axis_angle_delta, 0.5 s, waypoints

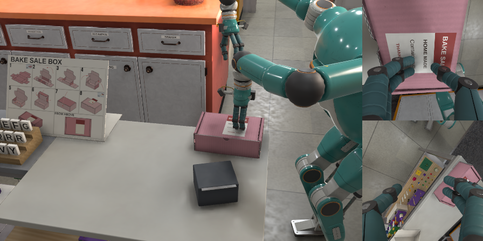R 437 -203 960, -3 34 -94, -38 87 33, 74, tips 0 -46 146, 12 45 147, -12 44 147. L 452 106 851, -2 -3 -100, -40 -92 4, 28, tips 0 23 145, 12 -22 146, -12 -22 146. Base. Camera 692 1195 1600, -2 -83 -55, -100 6 -5

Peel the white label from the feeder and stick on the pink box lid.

right position: 0.0 0.0 -0.1; gripper: 7.3; thumb: 0.0 0.0 0.0; index: 0.0 0.0 0.0; middle: 0.0 0.0 0.0
left position: 0.8 -0.4 0.2; rotation: -0.53 0.84 -0.08 0.3; gripper: 2.8; thumb: 0.0 0.1 0.0; index: 0.0 0.0 0.0; middle: 0.0 0.0 0.0
base: 0.0 0.0 0.0
